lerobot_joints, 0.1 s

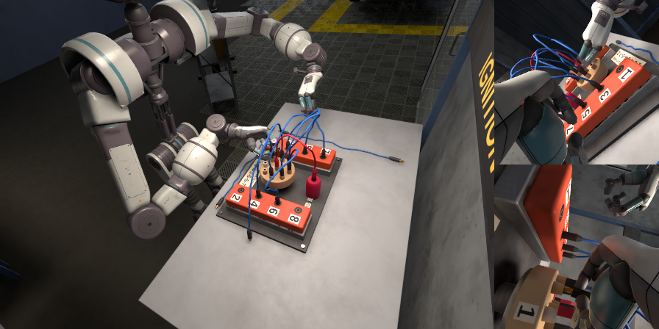R joints 28 27 -74 133 -47 -79 -6, 462 30 142, 84 -45 -31, 50 86 12, 0, tips 18 46 132, 27 73 136, 9 56 78. L joints 32 77 -38 114 121 -46 -85, 522 299 161, 32 -25 -91, 2 97 -26, 6, tips 24 -39 133, 26 -77 135, 9 -54 93. Torso joints 562. Base. Camera 799 -596 807, -43 57 -70, 87 48 -14
{"right_j1.pos": 27.8, "right_j2.pos": 27.1, "right_j3.pos": -74.1, "right_j4.pos": 132.9, "right_j5.pos": -47.1, "right_j6.pos": -79.5, "right_j7.pos": -5.7, "right_grip.pos": 0, "right_thumb_x.pos": 18.4, "right_thumb_y.pos": 45.7, "right_thumb_z.pos": 131.8, "right_index_x.pos": 26.6, "right_index_y.pos": 73.0, "right_index_z.pos": 136.2, "right_middle_x.pos": 9.2, "right_middle_y.pos": 56.5, "right_middle_z.pos": 78.4, "left_j1.pos": 31.8, "left_j2.pos": 76.8, "left_j3.pos": -37.8, "left_j4.pos": 114.5, "left_j5.pos": 120.5, "left_j6.pos": -46.2, "left_j7.pos": -85.2, "left_grip.pos": 5, "left_thumb_x.pos": 24.1, "left_thumb_y.pos": -39.1, "left_thumb_z.pos": 132.7, "left_index_x.pos": 26.2, "left_index_y.pos": -77.4, "left_index_z.pos": 135.3, "left_middle_x.pos": 8.9, "left_middle_y.pos": -54.2, "left_middle_z.pos": 92.5, "t1.pos": 562.1, "forward.pos": 0.0, "left.pos": 0.0, "turn_left.pos": 0.0}

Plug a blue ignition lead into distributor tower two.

{"right_j1.pos": 27.8, "right_j2.pos": 27.5, "right_j3.pos": -74.5, "right_j4.pos": 132.2, "right_j5.pos": -47.2, "right_j6.pos": -79.2, "right_j7.pos": -5.8, "right_grip.pos": 0, "right_thumb_x.pos": 29.1, "right_thumb_y.pos": 73.4, "right_thumb_z.pos": 114.6, "right_index_x.pos": 33.8, "right_index_y.pos": 44.0, "right_index_z.pos": 115.6, "right_middle_x.pos": 9.2, "right_middle_y.pos": 56.4, "right_middle_z.pos": 78.5, "left_j1.pos": 32.1, "left_j2.pos": 76.9, "left_j3.pos": -37.6, "left_j4.pos": 114.6, "left_j5.pos": 120.5, "left_j6.pos": -46.3, "left_j7.pos": -85.0, "left_grip.pos": 5, "left_thumb_x.pos": 24.3, "left_thumb_y.pos": -39.2, "left_thumb_z.pos": 132.7, "left_index_x.pos": 26.2, "left_index_y.pos": -77.3, "left_index_z.pos": 135.3, "left_middle_x.pos": 8.9, "left_middle_y.pos": -54.2, "left_middle_z.pos": 92.7, "t1.pos": 560.8, "forward.pos": -0.1, "left.pos": 0.0, "turn_left.pos": 0.0}
